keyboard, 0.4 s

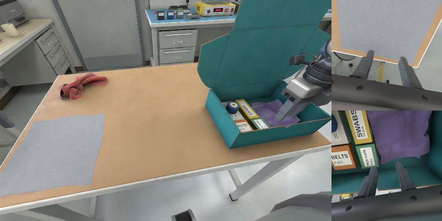R 366 314 287, -1 100 -1, 96 1 28, 36. L -400 281 195, 0 100 0, 18 0 -98, 50. Base. Head -17 46. Camera 393, 0 72 70, 100 0 0

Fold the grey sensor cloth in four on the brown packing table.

R> d2 r34 w8 q16 z4
